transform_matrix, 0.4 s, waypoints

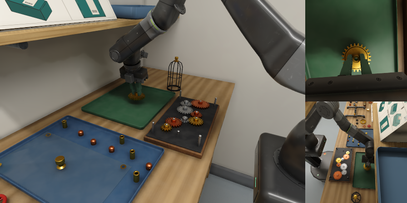R 671 -218 62, 0 -24 -97, -100 3 0, 18. Camera 263 483 428, 38 -81 -45, -90 -44 4
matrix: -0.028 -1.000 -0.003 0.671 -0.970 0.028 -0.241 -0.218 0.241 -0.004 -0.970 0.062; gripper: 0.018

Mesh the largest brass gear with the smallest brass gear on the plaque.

matrix: -0.151 -0.988 -0.035 0.543 -0.958 0.155 -0.241 -0.134 0.244 -0.002 -0.970 0.109; gripper: 0.000
